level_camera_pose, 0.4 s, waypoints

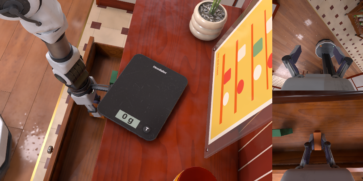R -36 926 455, 34 94 -7, -18 -1 -98, 18. L -334 606 1098, 0 100 0, 57 0 -82, 96. Camera 1658, 8 87 49, 100 -9 0
R491732364534594493482499402018 L416652525500600500557500418096

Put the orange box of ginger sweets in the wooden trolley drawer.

R491733364534594493481500402011 L417652525500600500557500418096
